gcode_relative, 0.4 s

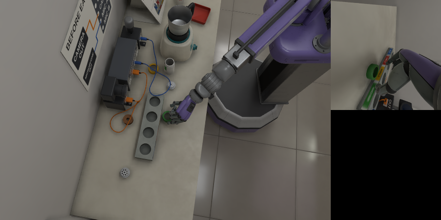R 592 425 52, 73 -14 -67, 18 98 0, 40, tips 15 7 122, 15 87 122, 6 36 86, -9 32 78, -18 32 70. Base. Camera 639 785 1169, -2 -32 -95, -100 1 2

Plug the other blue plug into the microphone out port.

G91 G1 X8.5 Y-1.5 Z-24.4 A-0.1 B0.0 C-0.5 S40.1
